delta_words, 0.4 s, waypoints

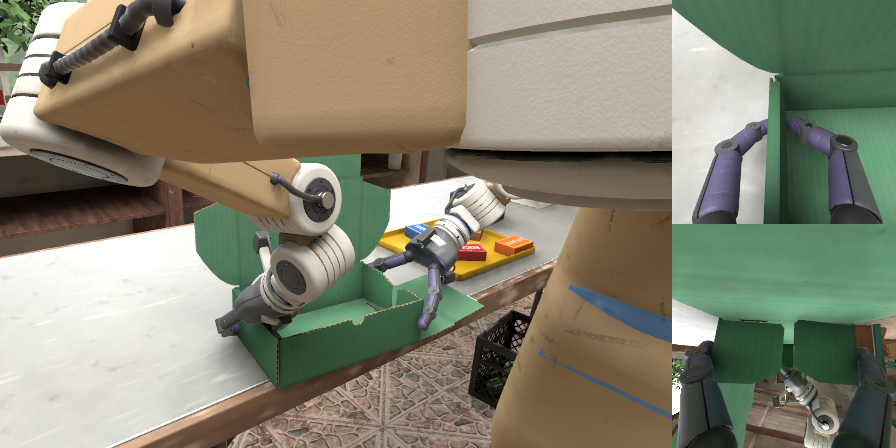R 89 349 662, -70 55 -46, 55 0 -83, 126, tips 0 -85 140, 0 88 138. L -113 359 586, -41 70 58, 84 5 54, 12, tips 0 14 144, 0 -15 146. Base. Camera 1183, 1 32 95, 100 -4 0

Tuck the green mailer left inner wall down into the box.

R right 0 tipaway 0t500501501i500497502 L right 15 up 2 near 9 tipnear 10 ccw 1 tipright 6 open 49t500523501i500476500 B500500500
